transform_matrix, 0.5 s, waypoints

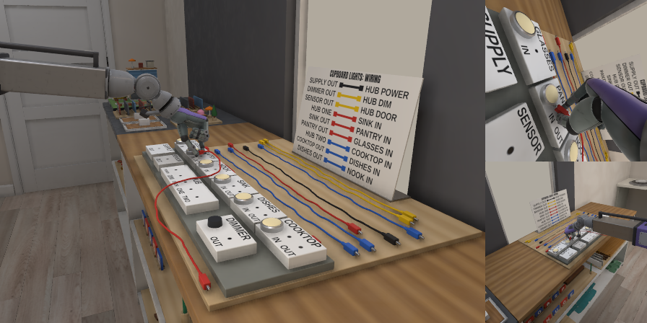R 834 -250 908, 7 -40 -91, 98 18 0, 0, tips 18 39 122, 18 63 122, 7 32 70, -8 29 65, -17 31 57. Base. Camera 363 -1223 1212, 51 80 -30, 84 -54 -1
matrix: -0.159 0.984 0.074 0.834 0.900 0.175 -0.399 -0.250 -0.406 0.003 -0.914 0.908; gripper: 0.000; thumb: 0.018 0.039 0.122; index: 0.018 0.063 0.122; middle: 0.007 0.032 0.070; ring: -0.008 0.029 0.065; little: -0.017 0.031 0.057
base: 0.000 0.000 0.000

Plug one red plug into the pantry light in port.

matrix: -0.159 0.985 0.072 0.834 0.899 0.174 -0.402 -0.250 -0.408 0.001 -0.913 0.908; gripper: 0.002; thumb: 0.017 0.031 0.122; index: 0.017 0.068 0.124; middle: 0.007 0.033 0.074; ring: -0.008 0.029 0.068; little: -0.018 0.032 0.059
